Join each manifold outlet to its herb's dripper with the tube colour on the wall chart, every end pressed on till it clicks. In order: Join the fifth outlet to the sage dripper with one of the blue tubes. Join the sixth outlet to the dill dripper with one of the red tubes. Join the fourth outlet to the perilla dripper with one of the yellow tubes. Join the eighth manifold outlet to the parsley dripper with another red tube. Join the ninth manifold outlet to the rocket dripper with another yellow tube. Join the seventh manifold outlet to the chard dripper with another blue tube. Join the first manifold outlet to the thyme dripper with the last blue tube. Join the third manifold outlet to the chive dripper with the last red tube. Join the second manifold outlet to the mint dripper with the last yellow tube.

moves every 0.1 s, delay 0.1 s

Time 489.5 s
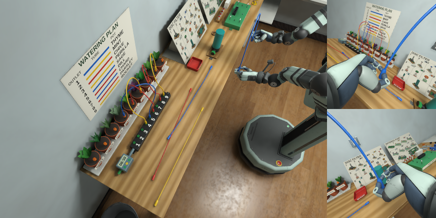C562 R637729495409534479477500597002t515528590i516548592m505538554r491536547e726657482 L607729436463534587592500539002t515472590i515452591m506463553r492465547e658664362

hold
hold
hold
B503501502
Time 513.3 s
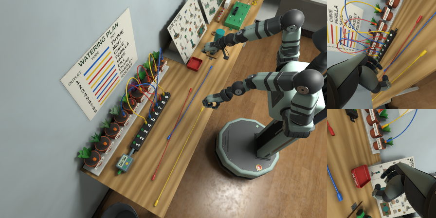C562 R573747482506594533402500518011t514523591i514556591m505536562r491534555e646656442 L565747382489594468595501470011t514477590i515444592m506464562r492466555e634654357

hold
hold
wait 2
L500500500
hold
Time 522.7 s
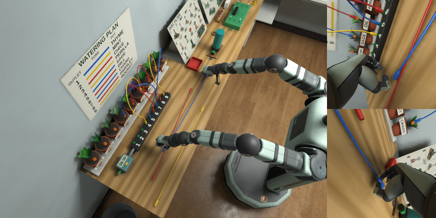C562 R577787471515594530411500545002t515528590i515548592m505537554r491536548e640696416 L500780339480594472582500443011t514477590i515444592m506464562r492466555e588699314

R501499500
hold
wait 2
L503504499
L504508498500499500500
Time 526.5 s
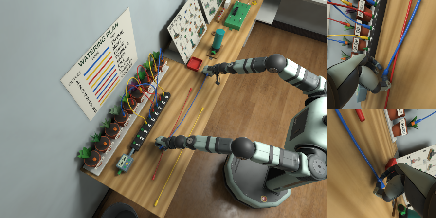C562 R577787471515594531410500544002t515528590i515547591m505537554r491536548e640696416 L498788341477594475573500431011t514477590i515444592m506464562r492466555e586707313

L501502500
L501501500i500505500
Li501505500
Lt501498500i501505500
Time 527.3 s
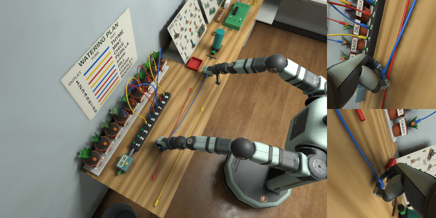C562 R577787471515594531410500544002t515527591i515547591m505537554r491536548e640696416 L498790341477594475573500431003t514474591i516453592m506464562r492466555e585709313

Lt502489495i502510494
Lm500500497r500500498
Li500509495r500500498
Lm500500497r500500498
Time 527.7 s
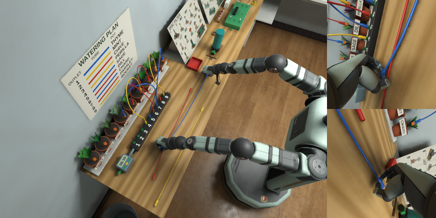C562 R577787471515594531410500544002t515527591i515547591m505537554r491536548e640696416 L498790341477594475573500431002t514473590i516454591m506463559r492466553e585709313

Lr500500498
R501496500 L502497500
R501491500 L502491500t502489496m500500498r500500498
R501487499500501501500 L501485500
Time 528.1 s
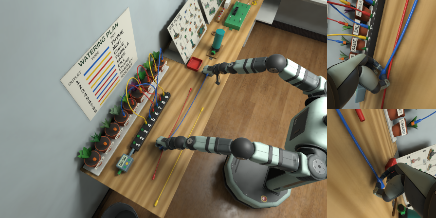C562 R577787471515594531410500544002t515527591i515547591m505537554r491536548e640696416 L498790341477594475573500431002t514473590i516454592m506463556r492466551e585709313

R502487499499501502500 L501481499m500500498r500500498
R502486499497501505500 L502482499502499500500
R502486500495501508500 L502483499505498499500
R502484501494502511500 L503483500508498497500m500499499r500499499
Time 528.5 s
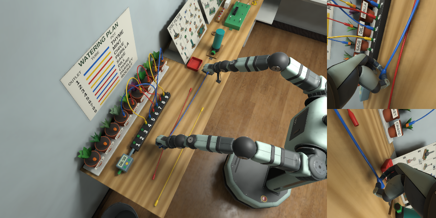C562 R577782470512595529411498545002t515527591i515547591m505537554r491536548e642692416 L498784341477594476573500432001t514473590i516454592m506463554r492466548e586704312

R503483500493502513500 L503481499512497496500
R503482499492502515500 L503479498515496495500
R503481499492502515500 L504477498517496495500
R503481499492503515500 L505477498517495495500
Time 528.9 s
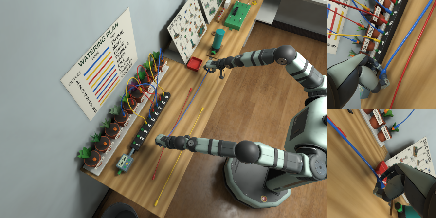C562 R577775470495598519413487548002t515527591i515547591m505537554r491536548e649685421 L499776341483598490576507436002t514473590i516454592m506462553r492465547e586700306

R503481498491504514500 L507478498517494495500
R504481498491504514500 L509478499518493495500
R504481498491505514500 L511478499517493496500
R504481498491505514500 L511478499517493496500e504494474
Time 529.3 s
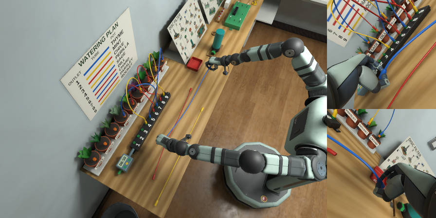C562 R577767469476597508420476555002t515527591i515547591m505537554r491536548e656680427 L502767342490598514582516445002t514473590i516454592m506462553r492465547e587696295

R504481497491505514500 L511478499517493495500e505496474
R504482497491505514500 L513479499517492495500e506496475
R504482496492505514500 L516481500516492495500e508495476
R505483495491505513500 L519481501516491496500
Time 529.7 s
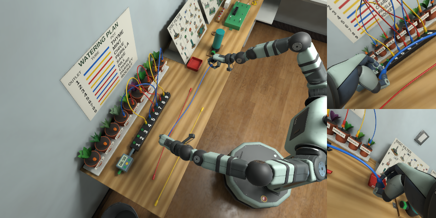C562 R577759468457590498430468564002t515527591i515547591m505537554r491536548e664676432 L506759342493593537589523460002t514473590i516454592m506462553r492465547e590692284

R506484493490506512500 L523482501516491496500
R506484491490506512500 L526483502516490496500
R506484490490506512500 L526483502515490496500
R506484490489507512500 L526483503515490496500
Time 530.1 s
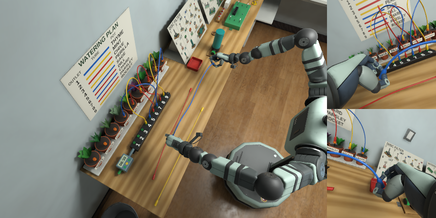C562 R579752465441580491442466574002t515527591i515547591m505537554r491536548e670674435 L515751343492582556594524478002t514473590i516454592m506462553r492465547e595689272

R506485490489507512500 L526484503516491495500
R506485490490507512500 L527484503516491495500
R506485489490506511500 L527484503515490496500
R507485488489506511500 L531485506515490496500
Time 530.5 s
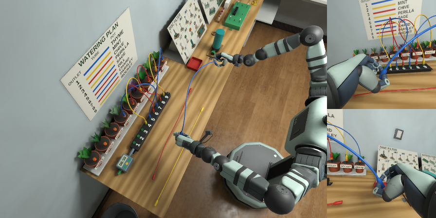C562 R580746460427567486456469584002t515527591i515547591m505537554r491536548e676672437 L525744345488569572598521497002t514473590i516454592m506462553r492465547e601689262

R507485484489506511500 L539485511514490496500
R509485477488506510500 L545486516513490496500
R511485466487505508500 L549487519512490497500
R512485461488505507500 L548488520511491497500
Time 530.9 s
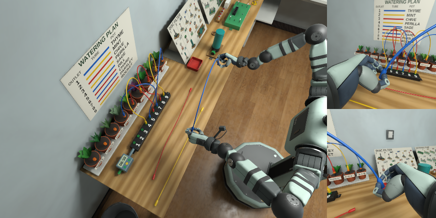C562 R583739453417553483468477592002t515527591i515547591m505537554r491536548e680670437 L540738350479554582598514515002t514473590i516454592m506462553r492465547e605688257

R512486461489504506500t500506497r500500499 L546488519510492497500
R510488465489503506500t500505497i501496498m500500499 L542489518510492497500e503465542
R509490470490503505500t500505498 L538491516509492497500e505464552
R508491474492503504500 L533492515508494497500e513463562
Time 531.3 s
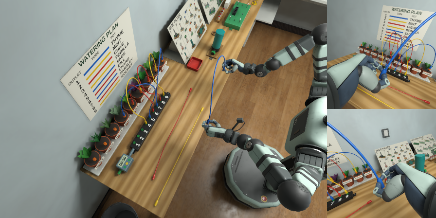C562 R587733437411541480474491596002t515528590i516547591m505537554r491536547e681664430 L558733357470542586595507529002t514473590i516454592m506462553r492465547e607676268

R507492479493502503500 L527493512507495497500e520466562
R505494484495502503500 L520494509505496498500e522474554
R503496491 L512497505503497499500e514486534
R501498495
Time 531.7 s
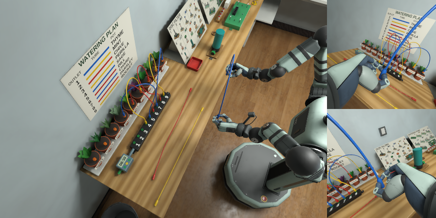C562 R589729428409535480478499598002t515528591i516547591m505537553r491536547e679660422 L569730362465536587593501537002t514473590i516454592m506462553r492465547e614662291

hold
hold
R501500500
hold
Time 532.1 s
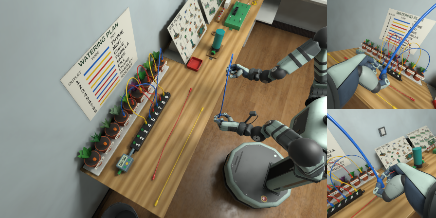C562 R589729427408534480478499598002t515528591i516547591m505537553r491536547e679660420 L570729363464535587592500538002t514473590i516454592m506462553r492465547e615661295

hold
hold
hold
hold
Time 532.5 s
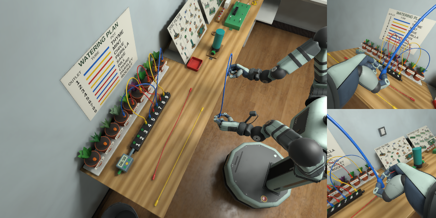C562 R590729427408534480478499598002t515528591i516547591m505537553r491536547e679660420 L570729363464535587592500538002t514473590i516454592m506462553r492465547e615661295

hold
hold
hold
B500502500
B501506499
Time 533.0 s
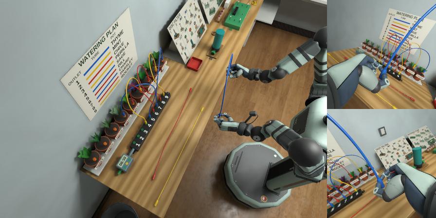C562 R589729427408534480478499598002t515528591i516547591m505537553r491536547e679660420 L570729363464535587592500538002t514473590i516454592m506462553r492465547e615661295

B503512497
B504519495
B505525493
R500499497500500500500 B506532492
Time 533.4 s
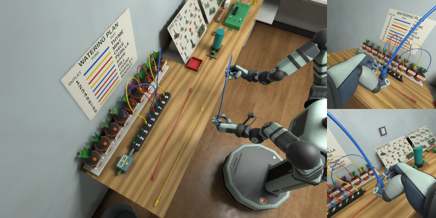C562 R587729425408534481479500598002t515528591i516547591m505537553r491536547e676660417 L567729360465535587593501537002t514473590i516454592m506462553r492465547e612661292

B508537491
L501499498 B509543489
B510548487
B511552486
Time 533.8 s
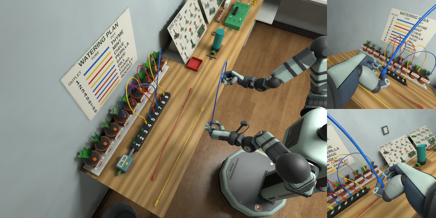C562 R579729415408534483482500598002t515528591i516547591m505537553r491536547e669660406 L557729351467535588594500535002t514473590i516454592m506462553r492465547e601661282

B512557486
B513560485
B514564483
B514567482
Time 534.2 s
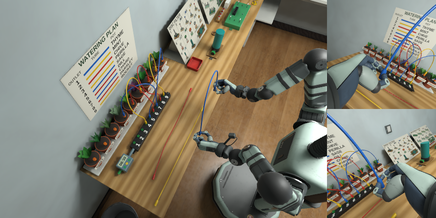C562 R567729400407534487486500599002t515528591i516547591m505537553r491536547e657660388 L542729338471535589595500531002t514473590i516454592m506462553r492465547e584661268

B514569482
B515571482
B516572482
B516573482
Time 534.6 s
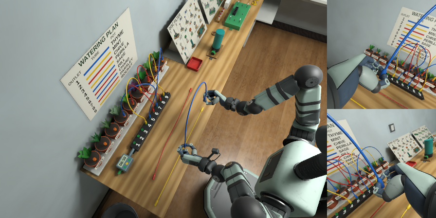C562 R551729384406534492492500600002t515528591i516547591m505537553r491536547e641660368 L523729323476535591597500525002t514473590i516454592m506462553r492465547e562661251

B516573481
B516573481
B515572481
B515570482
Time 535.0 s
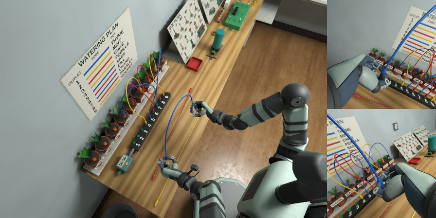C562 R534729368406534497497499600002t515528591i516547591m505537553r491536547e622660347 L502729308481535592598500520002t514473590i516454592m506462553r492465547e537661235

B514568483
B514566483
B513562484
B513558485
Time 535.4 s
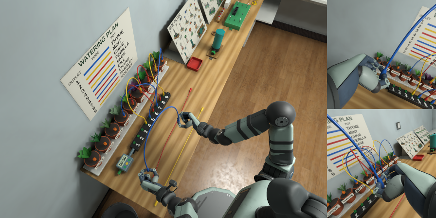C562 R517729354406534502502499600002t515528591i516547591m505537553r491536547e604660328 L483729296486535593599500515002t514473590i516454592m506462553r492465547e514661220

B511554486
B510550487
B509545488
B509540490
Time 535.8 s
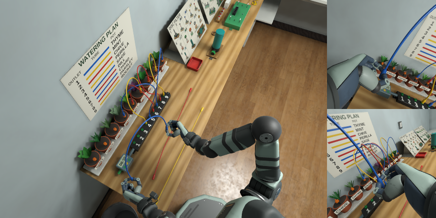C562 R503729343406534506506499600002t515528591i516547591m505537553r491536547e589660314 L467729287490535593599500511002t514473590i516454592m506462553r492465547e494661210

B507534491
B506528493
B504522494
B503516496
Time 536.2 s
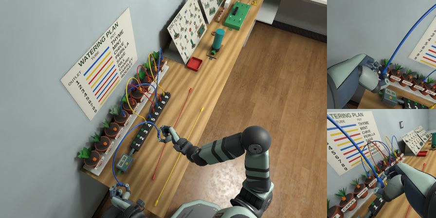C562 R495729337406534508509499600002t515528591i516547591m505537553r491536547e579660305 L457729281492535593600500509002t514473590i516454592m506462553r492465547e481661204

B502509498
Rt501505498
hold
hold
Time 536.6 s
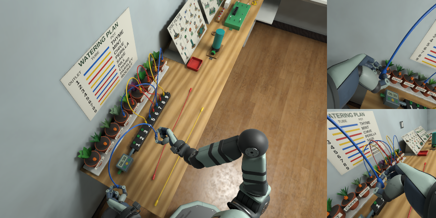C562 R493729336406534509509499600002t515528591i516547591m505537553r491536547e576660302 L454729280492535594600500508002t514473590i516454592m506462553r492465547e477661202

hold
hold
hold
hold
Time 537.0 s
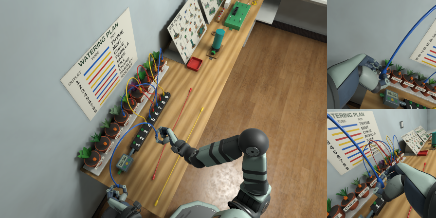C562 R493729336406534509509499600002t515528591i516547591m505537553r491536547e576660302 L455729280492535594600500508002t514473590i516454592m506462553r492465547e477661202

hold
R504502504500501500500t501506498m500500501 L499500506t501488494i502512492r499499499
R507504508500502501500t502508497i501494497 L496502512t502484492i503515490
R510508514500502501500i501493497m500501500 L493504521t502484491i503515489
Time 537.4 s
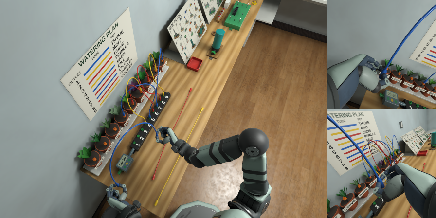C562 R494730337407534510510499599002t515528591i516548591m505537553r491536547e576660303 L454730282492534594600500508002t514473590i516454592m506462553r491464547e477661202

R514511519500503501500 L490506529501499500500t503483491i503516489
R518513526500504501500r500501500 L487507537
R521516530500505502500i501493496 L485508542501499501500
R522517532501506502500 L484508544
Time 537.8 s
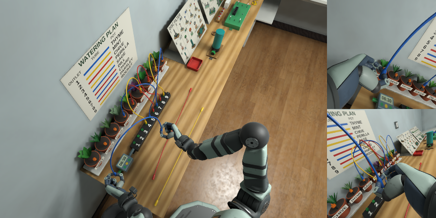C562 R500735347407533514515500599002t516528591i516547592m505538553r491536547e579664310 L449732295491534594600500509002t514472591i515454592m506462553r491464547e473666210

R522518532501506502500 L484509545501500501500
R521518532500505502500 L483509544502500500500
R520518531500505502500 L483509543502499500500
R513519526501504501500 L485510542
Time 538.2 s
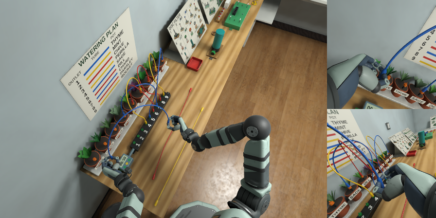C562 R509743361407530522523500597002t516528591i515547592m505538553r491537547e587671320 L442737315491532594600500510002t514472591i515454592m506462553r491464547e471674223

R503520521501503501500 L488511540
R493522516 L491513536
R487523512 L493515532
R485523508 L495516529
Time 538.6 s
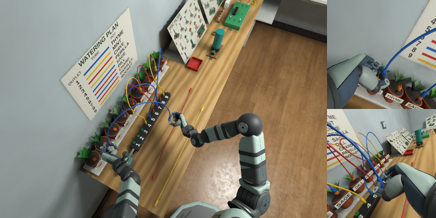C562 R509752370408529526527499596002t516528591i515547592m505538553r491537547e584678326 L437742332490532594599501510002t514472591i515454592m506462553r491464547e471683235

R485521507e478520508 L497515527
R487516505t499507496e482517506 L499512521
R491511503500501500500e488513505 L499508514
R496504500 L499503506
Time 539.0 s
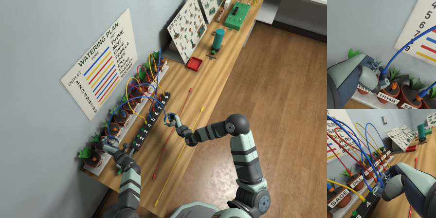C562 R503761373408529526527499596002t516528590i515547592m505538553r491537547e576686329 L436748343490532594599501510002t514472591i515454592m506462553r491464547e474693244

hold
L500499498501499501500
R500499499
L501499499500500500500
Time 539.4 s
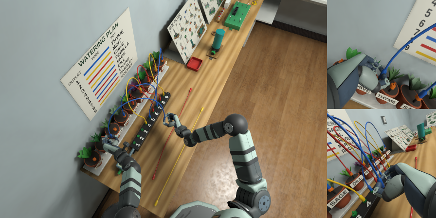C562 R502761373408529526527499596002t515528590i515547592m505538553r491537547e574687329 L435749344489531594599501511002t514472591i515454592m506462553r491464547e474695246

hold
hold
L500499498
hold
